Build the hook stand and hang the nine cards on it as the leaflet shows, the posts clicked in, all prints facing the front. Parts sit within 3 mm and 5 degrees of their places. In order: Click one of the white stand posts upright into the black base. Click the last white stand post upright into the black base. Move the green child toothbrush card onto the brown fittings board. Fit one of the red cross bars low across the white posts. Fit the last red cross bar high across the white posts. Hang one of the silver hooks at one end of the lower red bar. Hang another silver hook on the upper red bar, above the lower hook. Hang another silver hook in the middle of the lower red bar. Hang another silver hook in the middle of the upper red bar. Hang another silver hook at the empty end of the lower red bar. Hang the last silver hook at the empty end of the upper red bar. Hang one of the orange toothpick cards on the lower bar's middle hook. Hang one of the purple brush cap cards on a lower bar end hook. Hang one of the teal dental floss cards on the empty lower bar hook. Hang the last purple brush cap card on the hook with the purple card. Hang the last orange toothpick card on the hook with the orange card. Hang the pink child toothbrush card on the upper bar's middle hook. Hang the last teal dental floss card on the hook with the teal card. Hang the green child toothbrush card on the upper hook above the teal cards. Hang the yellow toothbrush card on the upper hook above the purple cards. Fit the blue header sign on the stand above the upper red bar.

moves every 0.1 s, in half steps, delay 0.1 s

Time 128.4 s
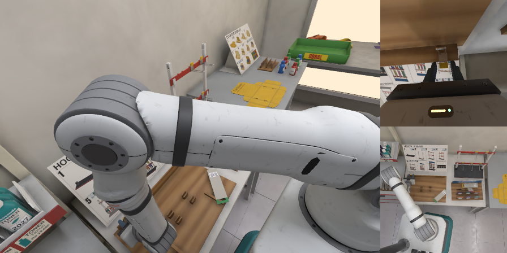C540 R427654321431555548442499418034e472530294

R500500500500500500496
hold
R500500500500500500496
R500500500500500500496
hold
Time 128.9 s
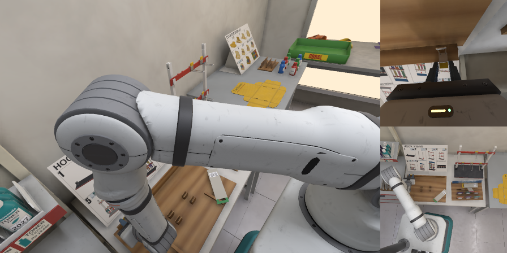C540 R427654321431555548442499418023e472530294

R502498499500500500496
hold
R500500500500500500496
R500500500500500500505
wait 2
R502488499
R502474499
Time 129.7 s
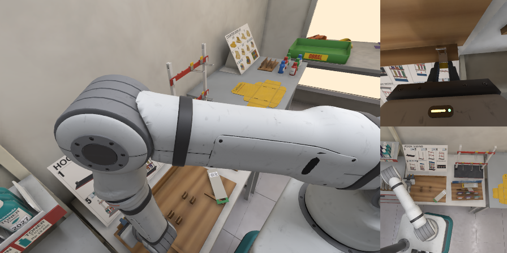C540 R427654321431555548442499418021e472529294

R503456498
R507442503
R519430521
R532424541501500497500
R543426558
